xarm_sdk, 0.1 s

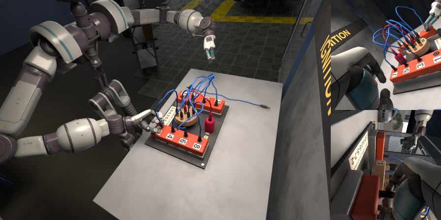R 518 -143 106, 91 10 -41, 0 97 23, 4, tips 24 41 132, 26 78 136, 9 54 90. L 610 363 219, 26 -25 -93, -38 86 -33, 6, tips 24 -39 133, 26 -77 135, 9 -54 93. Base. Camera 898 -598 807, -43 57 -70, 87 48 -14
right.set_servo_cartesian([517.5, -143.4, 105.9, 150.1, 62.1, 153.0])
right.set_gripper_position(30)
right.move_thumb(24.2, 41.5, 132.5)
right.move_index(26.4, 78.0, 135.8)
right.move_middle(9.0, 54.3, 90.0)
left.set_servo_cartesian([609.9, 363.4, 219.1, -160.3, 7.3, -153.9])
left.set_gripper_position(45)
left.move_thumb(24.1, -39.1, 132.7)
left.move_index(26.2, -77.4, 135.3)
left.move_middle(8.9, -54.2, 92.5)
base.move(0.0, 0.0, 0.0)

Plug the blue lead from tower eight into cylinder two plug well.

right.set_servo_cartesian([500.8, -148.3, 113.7, 151.3, 60.7, 154.0])
right.set_gripper_position(63)
right.move_thumb(24.8, 37.5, 133.9)
right.move_index(26.6, 78.0, 135.0)
right.move_middle(8.0, 54.7, 94.8)
left.set_servo_cartesian([633.3, 361.8, 206.0, -159.1, 1.0, -148.8])
left.set_gripper_position(44)
left.move_thumb(24.3, -39.2, 132.7)
left.move_index(26.2, -77.3, 135.3)
left.move_middle(8.9, -54.2, 92.7)
base.move(-0.1, 0.0, 0.0)
